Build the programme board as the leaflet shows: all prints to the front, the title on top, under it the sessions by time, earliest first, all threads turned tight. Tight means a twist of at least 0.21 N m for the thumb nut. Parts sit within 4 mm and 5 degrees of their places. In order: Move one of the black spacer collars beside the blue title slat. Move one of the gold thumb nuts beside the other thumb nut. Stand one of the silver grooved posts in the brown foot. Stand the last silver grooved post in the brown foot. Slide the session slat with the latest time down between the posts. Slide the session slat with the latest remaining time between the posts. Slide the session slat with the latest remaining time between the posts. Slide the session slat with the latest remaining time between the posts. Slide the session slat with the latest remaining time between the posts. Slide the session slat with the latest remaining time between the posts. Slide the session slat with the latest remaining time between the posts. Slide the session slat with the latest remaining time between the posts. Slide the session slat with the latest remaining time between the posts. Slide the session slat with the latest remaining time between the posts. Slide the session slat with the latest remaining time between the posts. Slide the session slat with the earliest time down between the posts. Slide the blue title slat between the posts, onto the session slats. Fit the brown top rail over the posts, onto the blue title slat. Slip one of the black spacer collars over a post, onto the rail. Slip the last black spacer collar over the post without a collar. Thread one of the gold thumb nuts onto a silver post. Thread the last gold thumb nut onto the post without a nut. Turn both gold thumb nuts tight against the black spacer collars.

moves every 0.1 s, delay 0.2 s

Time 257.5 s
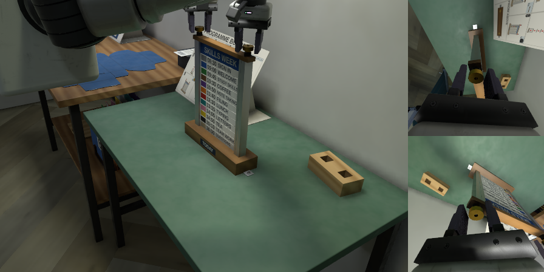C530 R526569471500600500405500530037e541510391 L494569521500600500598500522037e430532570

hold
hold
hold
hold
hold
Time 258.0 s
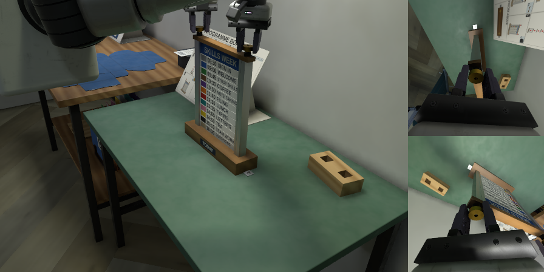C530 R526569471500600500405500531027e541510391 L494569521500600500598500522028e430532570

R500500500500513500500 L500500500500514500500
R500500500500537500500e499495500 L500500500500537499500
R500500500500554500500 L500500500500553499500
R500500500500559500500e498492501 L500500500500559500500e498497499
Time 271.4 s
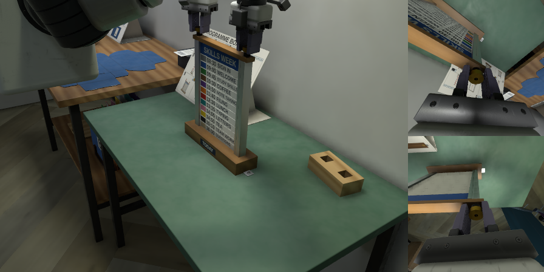C530 R526569471500600500564500423025e537495394 L494569521500600500419500559027e430531570

L500499500500516500500
L501499500500515500500
L501499500500515500500
L500500500500516500500
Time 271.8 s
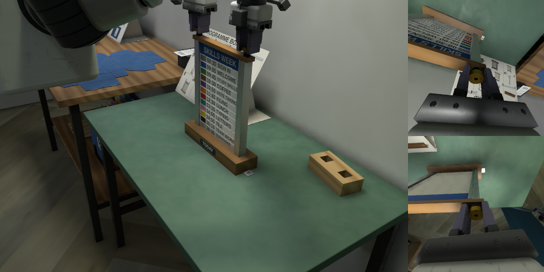C530 R526569471500600500564500424025e537495394 L494569521500600501437499578026e430531570

L500500500500516500500
L500500500500516500500
L500499500500516500500
L500499499500516500500
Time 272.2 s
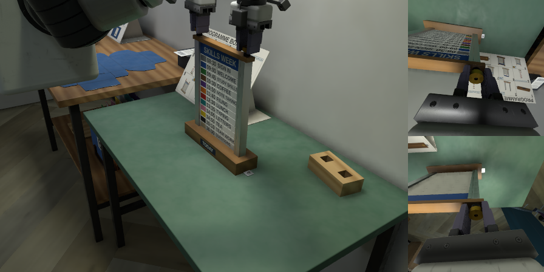C530 R526569471500600500564500423025e537495394 L494569521500600501454499589025e430532570

L500499500500516500500e499496501
L500500500500517500500
L500500500500517500500
L500500500500516500500
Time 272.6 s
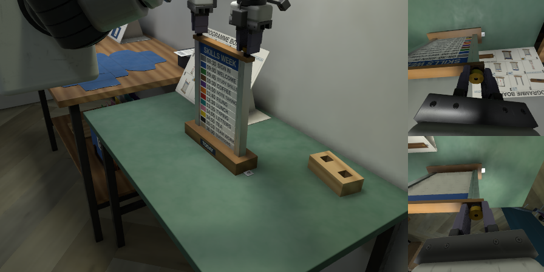C530 R526569471500600500564500423025e537495394 L494569521500600501475499597026e430531570

L500500500500512500500
L500500500500509500500
L500500500500507500500
L500500500500498500500
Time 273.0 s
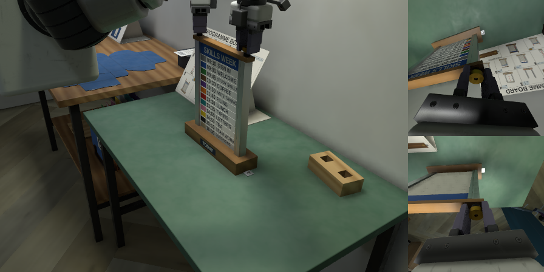C530 R526569471500600500564500423025e537496394 L494569521500600500493500600026e430531570

hold
hold
hold
hold
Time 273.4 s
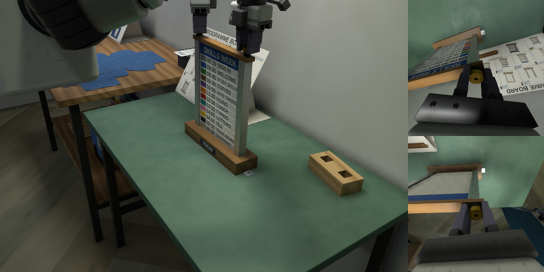C530 R526569471500600500564500424025e537496394 L494569521500600500493500600026e430531570

R500500500500507500500
R500500500500513500500
R500500500500516500500
R500500500500516500500
R500500500500516499500
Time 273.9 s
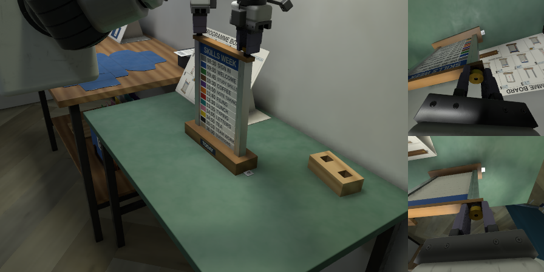C530 R526569471500600500555500416025e537495394 L494569521500600500493500600025e430531570

R500500500500516499500
R500500499500516500500e497493502
R500500500499516500500
R500500500499515500500
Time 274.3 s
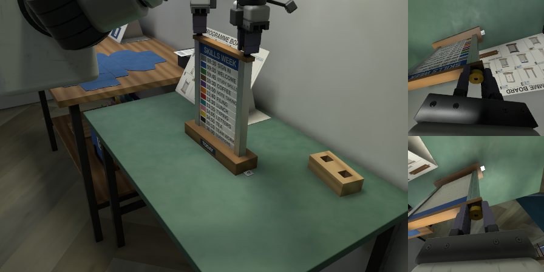C530 R526569471500600500531500405025e536493395 L494569521500600500493500600025e430531570

R500500500500516500500
R499500499500516500500
R499500499500516500500
R500500500500516500500
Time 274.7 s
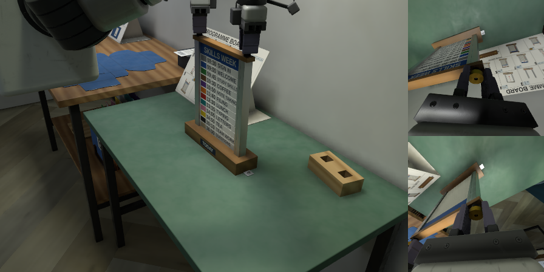C530 R526569471500600500511500401025e536492396 L494569521500600500493500600025e430531570

R500500500500516500500
R499500500500516500500
R499500500500516500500
R499500500500516500500
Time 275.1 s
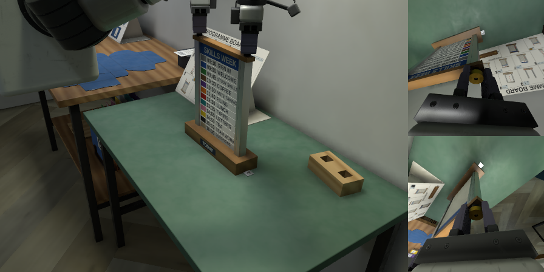C530 R526569471500600500489500401025e535491396 L494569521500600500493500600025e430531570

R499500500500516500500e497494503
R500500500500517500500
R500500500500516500500
R500500500500513500500
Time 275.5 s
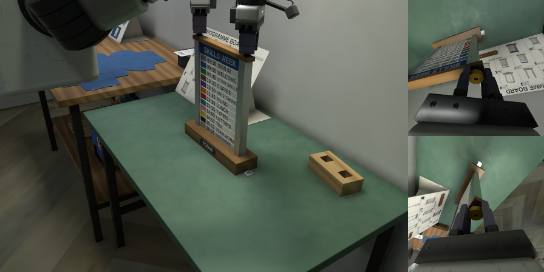C530 R526569471500600500467500406025e535490396 L494569521500600500493500600025e430531570

R499500500500509500500
R500500500500507500500
R500500500500506500500
R500500500500506500500
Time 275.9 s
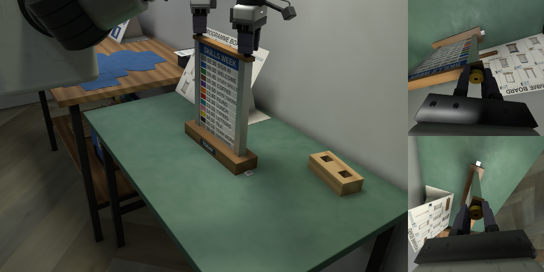C530 R526569471500600500452500412026e534489397 L494569521500600500493500600025e430531570

R500500500500507500500
R500500500500510500500
R501500499500513500500
R501500499500510500500
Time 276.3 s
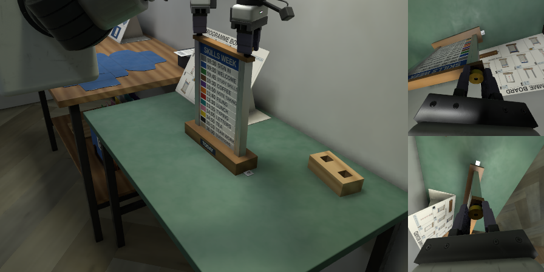C530 R525569471500600500445500417027e534488397 L494569521500600500493500600025e430531570

hold
R500500500
hold
R500500500500502500500
R500500500500507500500e498496502
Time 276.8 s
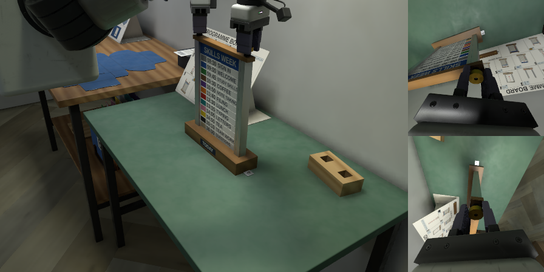C530 R526569471500600500436500423027e534488397 L494569521500600500493500600025e430531570

R500500500500512500500
R500500500499515500500
R500500500500516500500
R500500500500516500500
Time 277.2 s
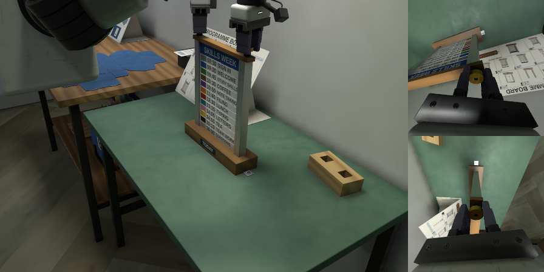C530 R526569471500600500428500430027e533487398 L494569521500600500493500600025e430531570

R500500499500516500500
R500500500500515500500
R500500500500515500500e496494503
R500500500500515500500
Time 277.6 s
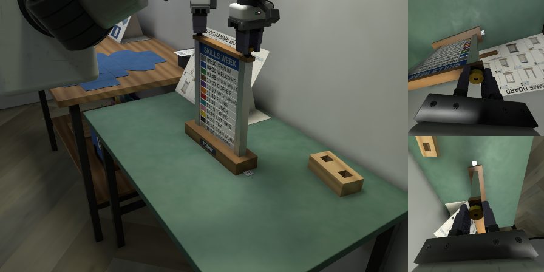C530 R526569471500600500414500449027e532485398 L494569521500600500493500600025e430531570

R500499500500514500500
R500499500500509500500
hold
hold
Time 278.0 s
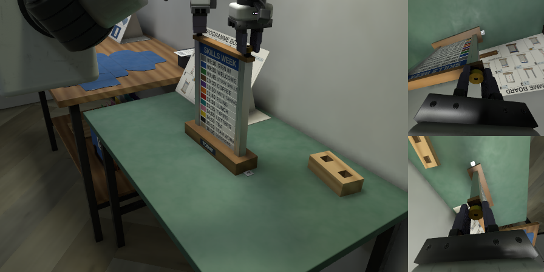C530 R525569471500600500406500467026e531483399 L494569521500600500493500600025e430531570

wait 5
R501499500500501500511
hold
hold
hold
hold
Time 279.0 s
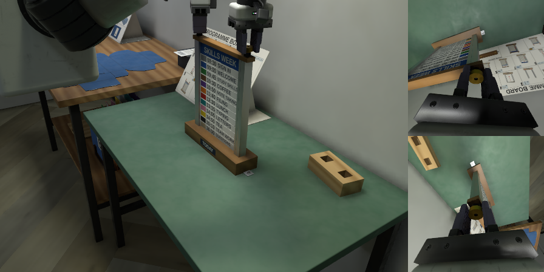C530 R526569471500600500405500468025e531483399 L494569521500600500493500600025e430531570

hold
R500500499500487500500
R500500499500463500500
R500500499500447500500e507513495
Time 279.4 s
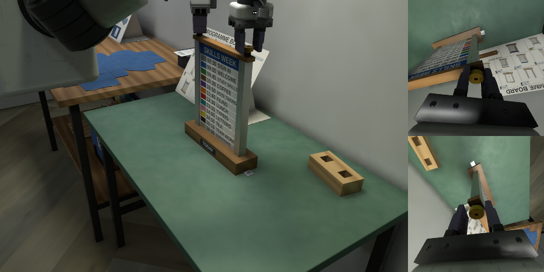C530 R526569471500600500407500463036e531484399 L494569521500600500493500600025e430531570

R500500500500442500500
R500500500500441500500e507513496
R501500500500440500500
R501500500500440500500e506513495
